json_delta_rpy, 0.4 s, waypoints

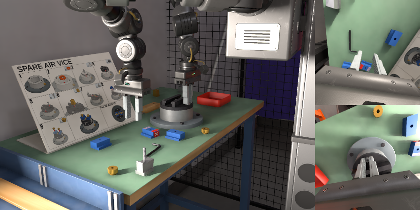R 335 -25 91, 0 0 -100, 19 98 0, 12. L 396 270 107, 1 0 -100, 99 -10 0, 32. Base. Camera -156 1120 427, 46 -84 -27, -88 -47 -2

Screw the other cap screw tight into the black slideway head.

{"right": {"position": {"x": 0.1, "y": -0.1, "z": -0.2}, "rotation": {"roll": 0.0, "pitch": 0.0, "yaw": -54.4}, "grip": 0.00}, "left": {"position": {"x": -0.1, "y": -0.2, "z": 0.0}}}
